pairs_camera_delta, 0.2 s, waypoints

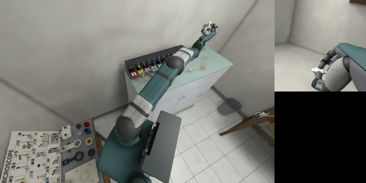R 502 -474 715, -1 -100 6, 100 -1 1, 2, tips 18 34 107, 19 57 108, 6 45 63. Base. Head -66 55. Camera 784, 0 -57 -82

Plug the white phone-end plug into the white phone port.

position x=-65 y=+47 z=+13 rotation rx=-4.8 ry=-0.3 rz=-0.5 grip=-2 thumb thumb_x=+2 thumb_y=+15 thumb_z=-9 index index_x=+2 index_y=-14 index_z=-9 middle middle_x=+0 middle_y=+0 middle_z=-1 | base forward=+0 left=+0 turn_left=+0.0
